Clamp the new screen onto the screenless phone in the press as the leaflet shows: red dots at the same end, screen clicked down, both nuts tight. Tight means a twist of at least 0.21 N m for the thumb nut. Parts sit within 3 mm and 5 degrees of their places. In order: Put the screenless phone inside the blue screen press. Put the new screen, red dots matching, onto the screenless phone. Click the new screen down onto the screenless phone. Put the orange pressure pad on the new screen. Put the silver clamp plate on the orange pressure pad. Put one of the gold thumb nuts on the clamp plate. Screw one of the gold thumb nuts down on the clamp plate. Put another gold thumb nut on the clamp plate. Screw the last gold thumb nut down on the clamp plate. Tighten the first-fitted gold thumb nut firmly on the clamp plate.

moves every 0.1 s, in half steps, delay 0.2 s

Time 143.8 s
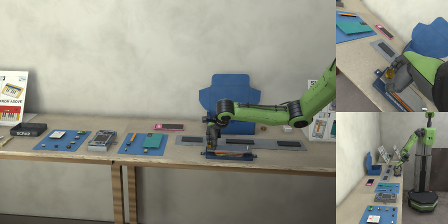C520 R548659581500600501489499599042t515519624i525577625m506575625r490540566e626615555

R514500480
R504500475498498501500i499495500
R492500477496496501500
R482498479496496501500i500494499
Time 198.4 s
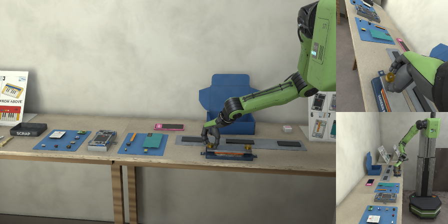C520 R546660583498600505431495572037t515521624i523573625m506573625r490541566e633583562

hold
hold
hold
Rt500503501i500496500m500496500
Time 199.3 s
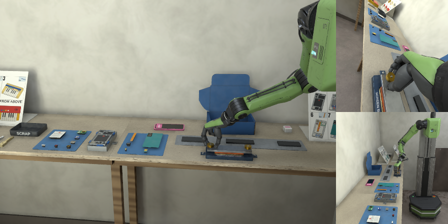C520 R546660583496600506425493566030t515523624i523569626m506569625r490541566e634582563

Rt500505500i500500499
Rt500506499m500501499
Rt501506499i500494499m500495499
Rt502519494i499487497m500488496r500500498
Rt504531487i498480494m499482492r500500497
Rt504535484i497480493m499481491
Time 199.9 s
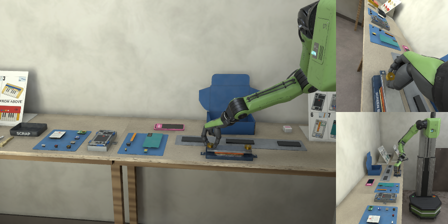C520 R546660583496600506425493566023t515528625i524566625m506567626r490541566e634582563

R500500500500504500500r500500497
R498500501495526498500m500482492r500500497
R497500504491550495500t504534485i496481493
R497500504489564496500r500500497
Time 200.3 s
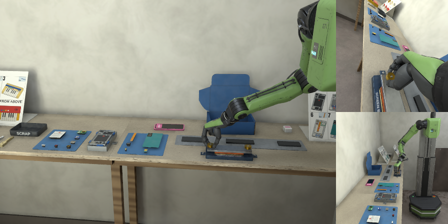C520 R546660583497600505427494568019t515530624i525564625m505565625r490541562e633583562

R499500503489566496500
R499500503490566498500
R501500502492566497500t505536484m499483493r500501498
R501500502492566497500
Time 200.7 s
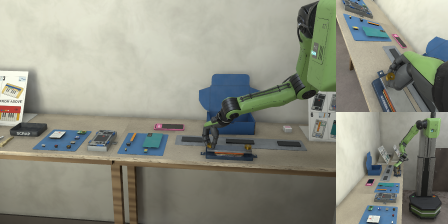C520 R546660583500600498464502593020t514529624i525562625m506565625r490541559e625589557

R500500500495562498500
R499500498497540499500i496483494r500501498
R499500498497516499500
hold
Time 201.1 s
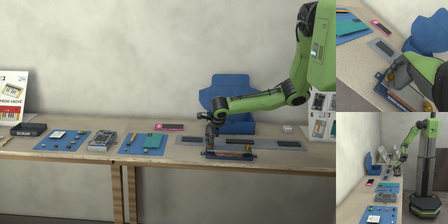C520 R546660583499600494508506599020t514528625i525562625m506564624r490542557e617593554

hold
R501502497500504500500
R501502497499526498500
R501500497499548498500
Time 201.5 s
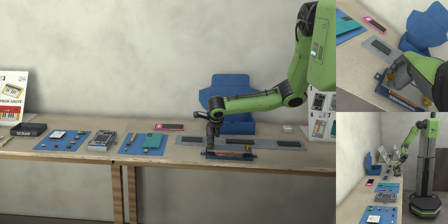C520 R546660584499600494511506599020t515528625i524562625m506564625r490542556e616593553

R499502498499562498500
R498502496501564497500
R498500496505564496500
R498500496505560496500
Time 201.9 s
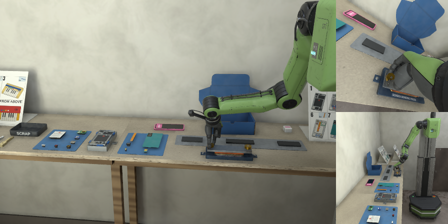C520 R546660584498600495545506589020t515528625i524562625m506564625r490542556e606595550

R498500496503538496500
R498500496502514499500
hold
hold
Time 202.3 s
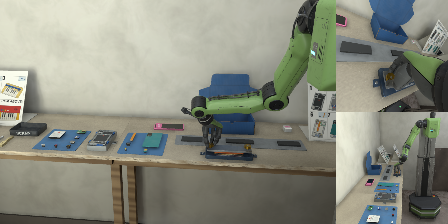C520 R546660583499600498572502570020t515528625i524562625m506564625r490542556e598595548

R499500498504520498500
R498500496505536496500
R498500496505528496500
hold
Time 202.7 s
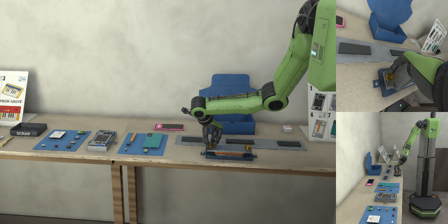C520 R546660583499600500578500562020t515529625i524563625m506564625r490542556e594595548

R499500498500502500500
hold
hold
Rt503528489i498486495m500488495r500501500
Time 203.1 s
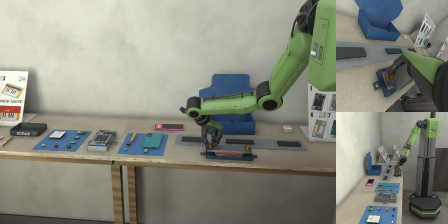C520 R545660583501600501583498555020t515529624i524563626m506564625r490542556e592594547

R499500498501498502500t501510498i499495499m500496499r500501500
R499500498501496502500t500499500i500501500m500501500r500499500
R500500500498492501500t500498500i500502500m500502500r500499500
R501502502495466503500t500497500i500503500m500503500
R501500502492438506500t500496500i499504500m500504500
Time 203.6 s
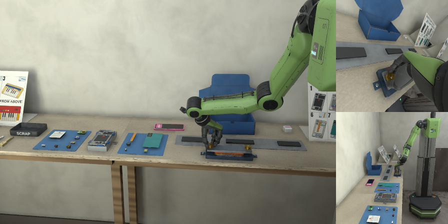C520 R545660583500600501582499557023t515527625i524565626m506566626r490542556e593595547

R503500501492422506500t500491500i499508500m500508500r500499504
R502500499494418505500t500493500m500505500r500499506
R500500500497414504500t500497500r500499507
R499500498501414502500r500499506
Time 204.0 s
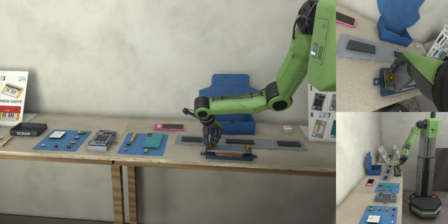C520 R546660583498600495550505586035t515521625i523571626m506572626r490541557e608595551

R499500498504416503500i501500500r500499504
R499502498505416502500r500500503
R499502498510416502500
R501500497512416503500r500500501
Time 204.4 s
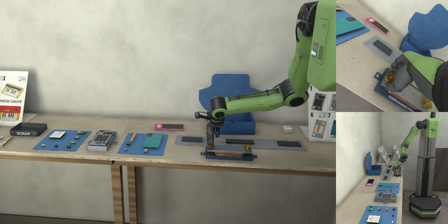C520 R546660583500600495491505599039t515520625i524574626m506574626r490540565e622591556

R501500497513416505500
R503500496514422507500
R501500497509450505500
R501500497504480503500
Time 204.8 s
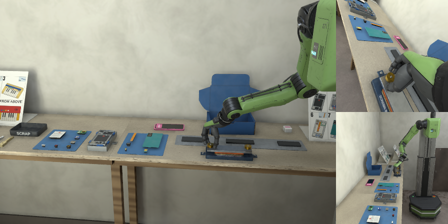C520 R546660583498600504436496577039t515520625i524574626m506574626r490540566e633583562

hold
hold
Rt500504500i500494500m500495500
Rt500505500i500493500
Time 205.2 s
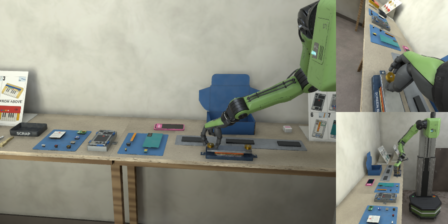C520 R546660583496600506425493565038t515521625i524574626m506574626r490540566e634582563

Rt500505500i500493500m500494500
Rt500505500i500493500m500494500
Rt500505500i499497500m500495500
Rt500505500i499498499m500499500
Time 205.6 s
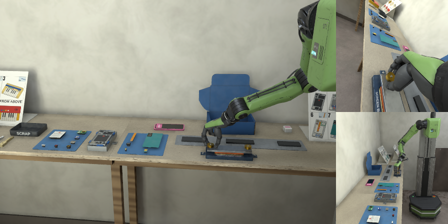C520 R546660583496600506425493566028t515525625i524567626m506568626r490540566e634582563

Rt500501500i499497499m500498499
Rt501514496i499489497m500492497r500500499
Rt503526490i498482495m500485494r500500497
Rt504536484i497478492m499481491
R498500501500506500500m499482492r500500497
R498500501495526498500i496479492r500500497
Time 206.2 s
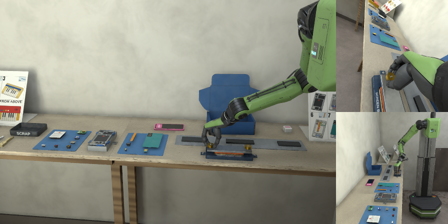C520 R546660583496600506425493566021t515528624i524564626m506565625r490540565e634582563

R499500503491550495500t503532487i496481493m500484493
R500500504488564494500t502526490i497485495m500486494r500500497
R500500504489566496500t502525491i497486496m499487495r500501497
R501500502490566498500
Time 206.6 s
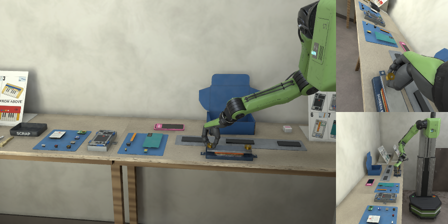C520 R545660583499600502443498582020t515529624i524562625m506564625r490540561e629586560

R501500502490568498500i497487496r500501497
R503500501492568497500m500488495r500501498
R504500498495562498500t503531488i498486495m500487495
R504502498497540499500t503527490i498488495m500489495r500501499
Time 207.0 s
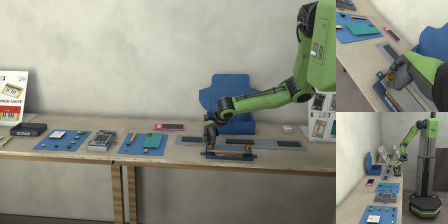C520 R545660583499600495488505599020t515528624i524561626m505564625r490541557e620592555

Rt503530488i497486495m500487495r500501499
Rt504534486i497485495m499485494
Rt505537484i497483494m499484493
R503500496499502498500
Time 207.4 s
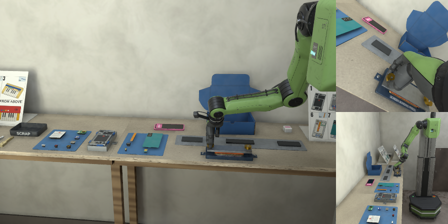C520 R545660584498600494512506599020t515528624i524561625m507564625r490543556e616593554

R504500498499524498500
R501502497499548498500
R501502497501562497500
R500500496503564496500
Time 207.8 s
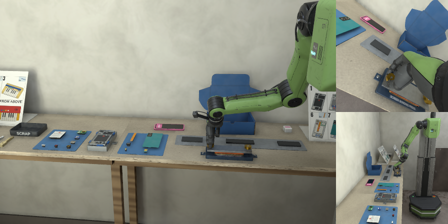C520 R545660584498600494518506598019t515528625i526560626m506563625r490543556e615594553

R500500496505564496500
R500500496505560496500
R500500496505538496500
R500500496502516499500
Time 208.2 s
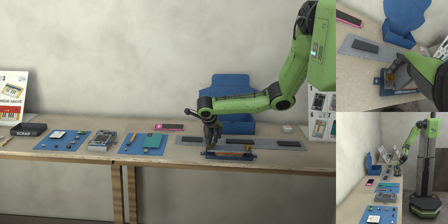C520 R545660584497600496559504580019t514528624i525560625m506564625r490543556e603595550

hold
hold
R500502496501518497500
R500502496505534496500
